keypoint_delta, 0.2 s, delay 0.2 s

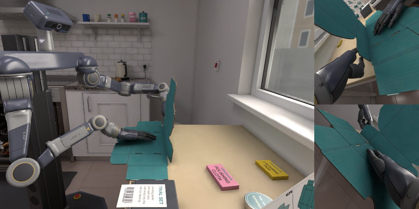R -100 454 839, 30 95 11, 89 -32 34, 30, tips 56 104 74, 27 143 97, 4 154 101, -18 145 97, -40 123 85. L 58 406 1034, 2 99 -13, -20 13 97, 54, tips 20 -78 89, 27 -142 99, 5 -154 102, -10 -37 58, -21 -38 55. Base. Camera 1231, 0 26 97, 100 -1 0

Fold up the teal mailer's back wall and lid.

R505514501494498499469513490t499500501i500496505m501472521r500498502l500500500 L489485492502501504492499493t500500500i500495493m500501500r500500500l501500500 B500500500
